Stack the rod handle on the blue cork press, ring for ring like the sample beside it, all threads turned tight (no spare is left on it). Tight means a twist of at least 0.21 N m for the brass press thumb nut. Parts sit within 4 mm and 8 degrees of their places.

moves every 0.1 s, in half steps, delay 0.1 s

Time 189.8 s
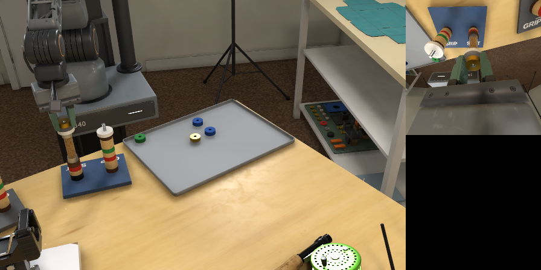C533 R411638482500600500409500458027e403545554

hold
R499500498500500500512
hold
hold
R499500498500498500500
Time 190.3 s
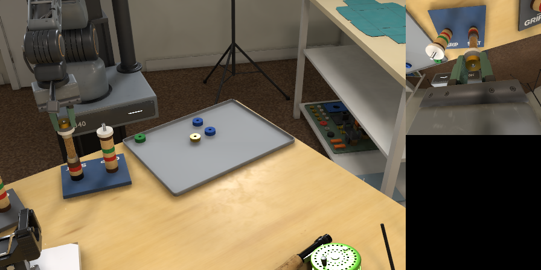C533 R411638482500600500408500460029e403545554

hold
hold
R500500500500492500500
R500500500500456500500
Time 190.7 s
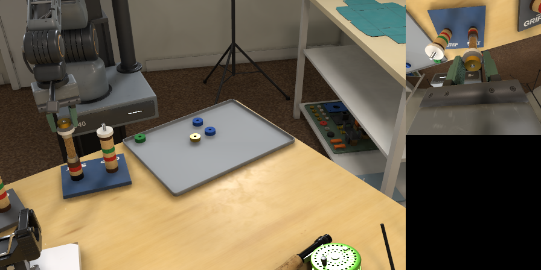C533 R410638481500600500409500460039e403545554

R500498500500416500500
R500498500500396500500
R500500500500392500500
R500500500500392500500
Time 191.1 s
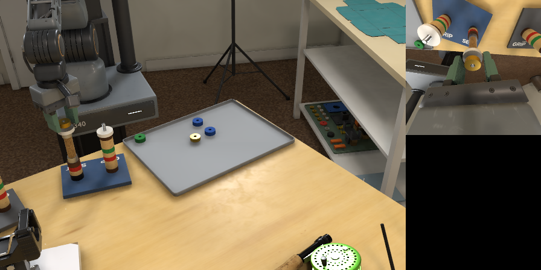C533 R410638481500600500441500419039e403545554

R500500500500392500500
R500500500500392500500
R500500500500392500500
R500500500500392500500
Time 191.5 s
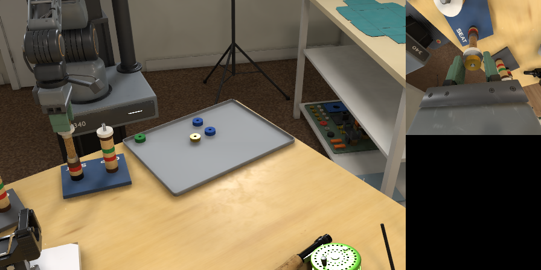C533 R410638482500600500518500402039e403545554

R500500500500392500500
R500500500500392500500
R500500500500392500500
R500500500500392500500
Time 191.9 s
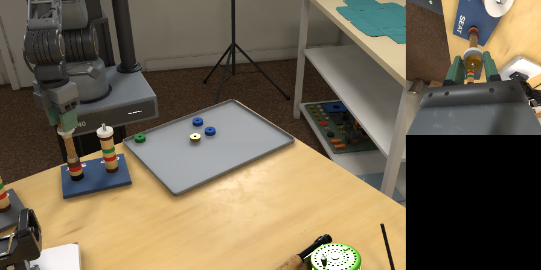C533 R410638482500600500583500445039e403545555

R500500500500392500500
R500500500500392500500
R500500500500392500500
R500500500500392500500
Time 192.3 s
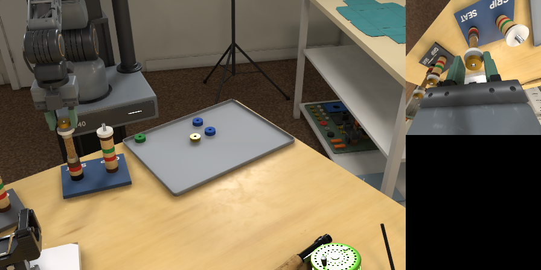C533 R411638482500600500595500532039e403545555

R500500500500392500500
R500500500500392500500
R500500500500392500500
R500500500500392500500
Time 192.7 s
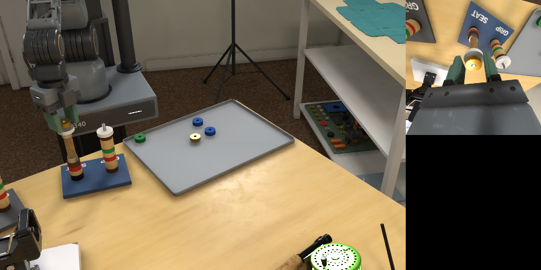C533 R411638482500600500551500586039e403545555

R500500500500392500500
R500500500500392500500
R500500500498392501500
R500500500498392501500
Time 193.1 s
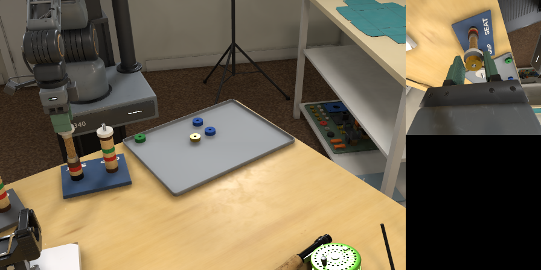C533 R411638482500600500473500596039e403545554

R500498500500392500500
R500500500500392500500
R500500500500400500494
R500500500500438500500
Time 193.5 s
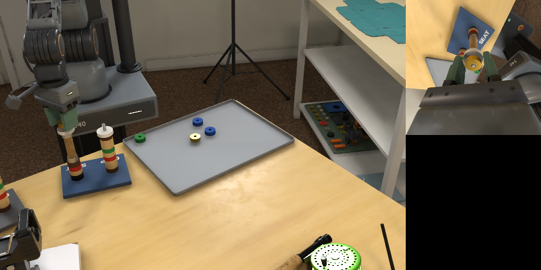C533 R411638482500600500412500547039e403545554

R500500500500478500500
R500500500
R500500500500500500494
hold
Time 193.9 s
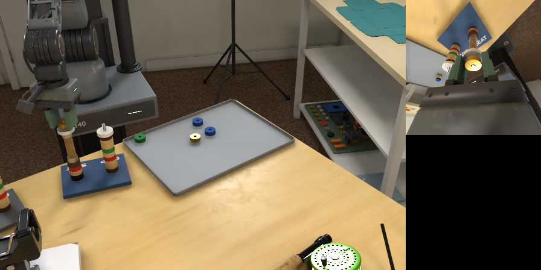C533 R411638482500600500402500521033e403545554

R500500500500500500494
hold
R500500500500508500494
R500500500500546500500
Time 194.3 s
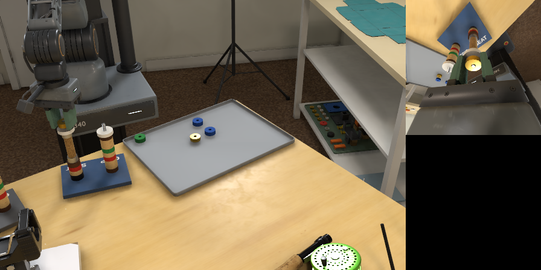C533 R411638482500600500402500521028e403545554

R500500500500586500500
R500500500500604500500
R500500500500606500500
R500500500500608500500
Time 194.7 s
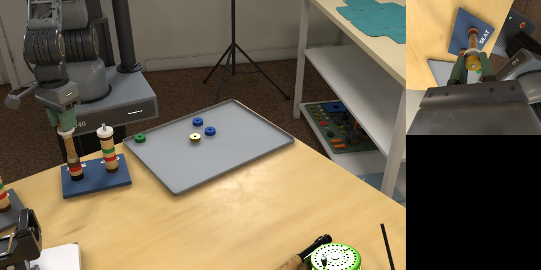C533 R411638482500600500426500567028e403545554

R500500500500608500500
R502500499500608500500
R502500499500608500500
R500500497500608500500
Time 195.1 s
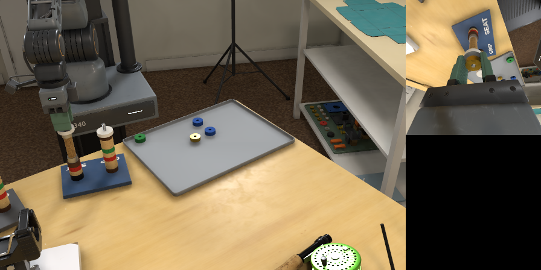C533 R411638482500600500497500600028e403545554

R500500497500608500500
R499500498500608500500
R499500498500608500504
R499500498500608500500
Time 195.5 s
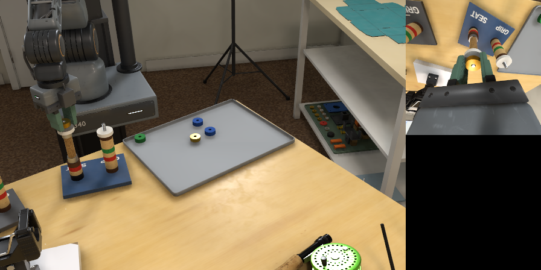C533 R411638482500600500570500571027e403545554

R499500498500608500500
R500500497500608500500
R500500497500608500500
R499500498500608500500
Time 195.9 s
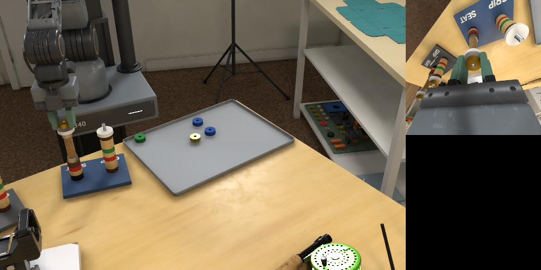C533 R411638482500600500600500498027e403545554

R499500498500608500500
R499500498500608500500
R499500498500608500500
R499500498500608500500
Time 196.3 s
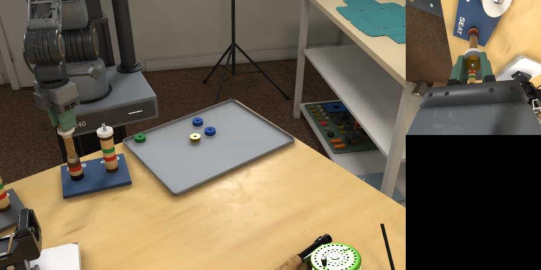C533 R411638482500600500568500427027e403545554

R499500498500608500500
R499500498500608500500
R499500498500608500500
R499500498500608500500
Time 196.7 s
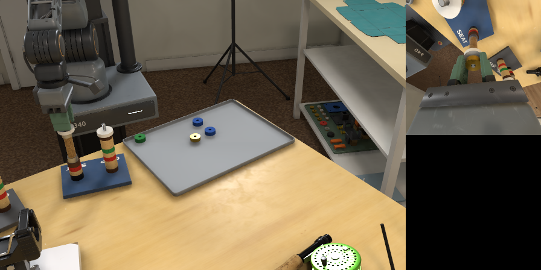C533 R411639482500600500494500400027e403545554

R499500498500608500500
R499500498500608500500
R499500498500602500500
R499500498500564500500
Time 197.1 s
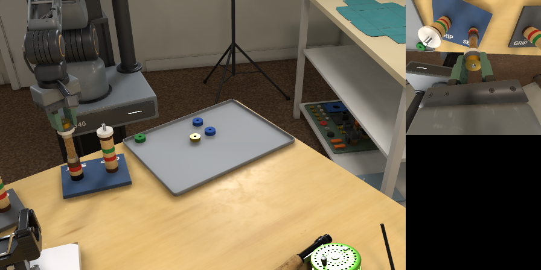C533 R411639482500600500424500435027e403545554

hold
R499500498500504500500
hold
hold
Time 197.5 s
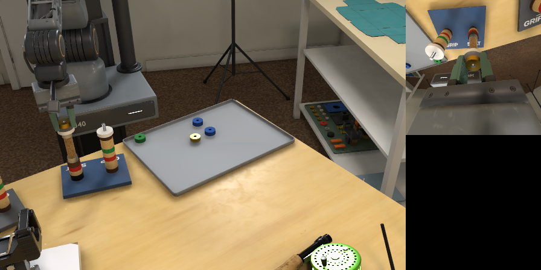C533 R411639482500600500408500460027e403545554

R499500498500498500512
hold
hold
hold
hold
